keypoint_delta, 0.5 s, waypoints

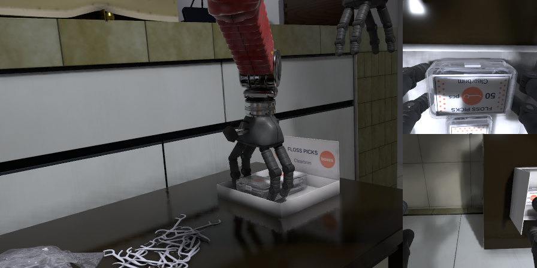R 371 -35 820, 0 100 0, -81 0 -58, 126, tips 18 -74 147, 18 74 147, -18 74 147, -18 -74 147. L 100 228 708, -5 100 7, -59 -9 80, 82, tips 18 50 147, 18 -48 147, -18 -48 147, -18 49 147. Camera 260, -1 15 99, 100 8 0

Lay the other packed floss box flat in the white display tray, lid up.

R500500500500499500500499500 L500507499496499505503500496t500504500i500496500m500496500r500503500
